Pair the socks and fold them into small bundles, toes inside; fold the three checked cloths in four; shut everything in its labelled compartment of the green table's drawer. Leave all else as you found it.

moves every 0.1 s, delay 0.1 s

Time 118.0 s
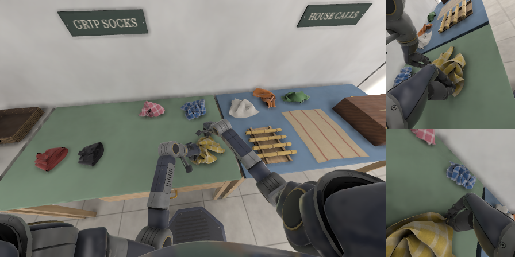C552 R521668369499600500473500596000t513539624i521551626m506550626r487547622l472549609e572625278 L500668328500600500419500442000t513453623i520449626m504451625r487453621l473451609e469630240

R499491499 L499492499
R499491499 L499493499
R500493499 L500494499
R500494500 L500495499
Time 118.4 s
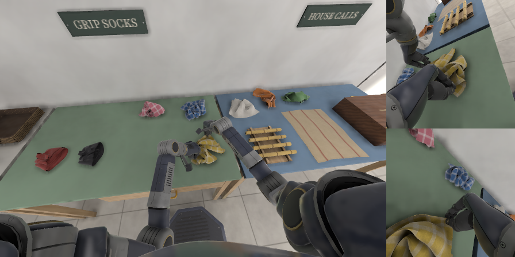C552 R521664368499600500473500596000t513539624i521551626m506550626r487547622l472549609e572624279 L500665328500600500419500442000t513453623i520449626m504451625r487453621l473451609e470630241

hold
Lt502494497i500506498m500501499r500496500l500498500
Lt502497498i501504499m499500500l500496500
Lt501499498i501503499m499500500
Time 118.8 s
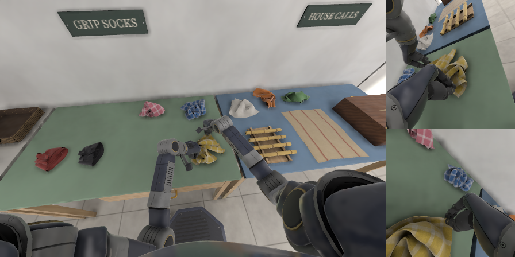C552 R521663369499600500473500596000t513539624i521551626m506550626r487547622l472549609e572624279 L500664328500600500419500442000t513454624i520448626m504450625r487452621l473451609e471630241

Lt501498499i501502499m499499500
Lt501499499
Li500499500
Lt501498499i500499500
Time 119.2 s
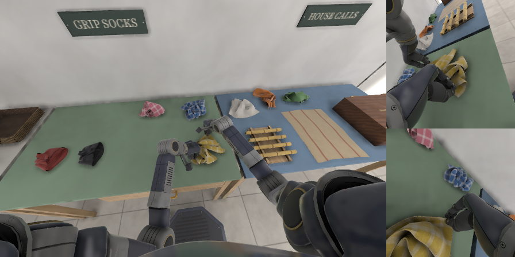C552 R521663369499600500473500596000t513539624i521551626m506550626r487547622l472549609e572624279 L500664328500600500419500442000t513458624i522451625m503449625r487449621l473447609e471629241

Lt501496499i501497501m500501500
Lt501499499m500499500r500498500l499498500
L499500500t501508500i501490502m500492501r500491501l500494500
L499500501501499499500t501517501i500482501m501484501r500486500l499486500
L499500501t501517501i501482501m501487500r501491499l500484500
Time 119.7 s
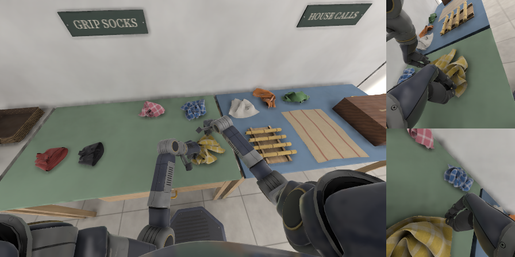C552 R521663369499600500473500596000t513539624i521551626m506550626r487547622l472549609e572624279 L500664328500600500419500442001t514462623i523447627m503445626r487443622l472444609e471629241

L499500501501498498500i499487499m501490499r500491500l499489500
L499500501501498498500t500504500i499495499r500494500l501494500
L499501501501498499500m500497500
L499501501501498499500i499500499
